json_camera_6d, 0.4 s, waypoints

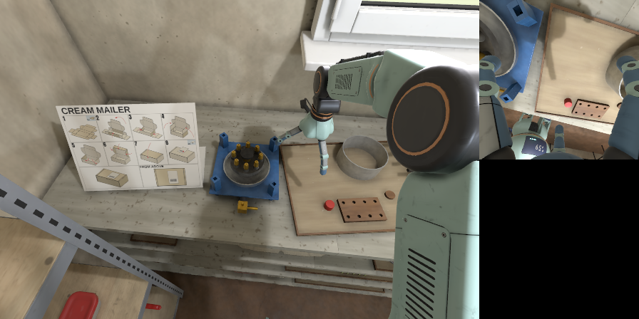R 221 -35 738, 1 59 81, 97 18 -14, 142, tips 0 -96 138, 83 48 138, -83 48 138. Base. Camera 1545, 0 -59 -81
{"arm": {"position": [0.221, -0.035, 0.738], "rotation": [0.230, -0.789, 0.570, 0.973, 0.182, -0.140], "gripper": 0.142, "thumb": [0.000, -0.096, 0.138], "index": [0.083, 0.048, 0.138], "middle": [-0.083, 0.048, 0.138]}, "base": [0.000, 0.000, 0.000]}

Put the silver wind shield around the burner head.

{"arm": {"position": [0.375, -0.052, 0.765], "rotation": [0.231, -0.787, 0.572, 0.973, 0.184, -0.139], "gripper": 0.142, "thumb": [0.000, -0.096, 0.138], "index": [0.083, 0.048, 0.138], "middle": [-0.083, 0.048, 0.138]}, "base": [0.000, 0.000, 0.000]}
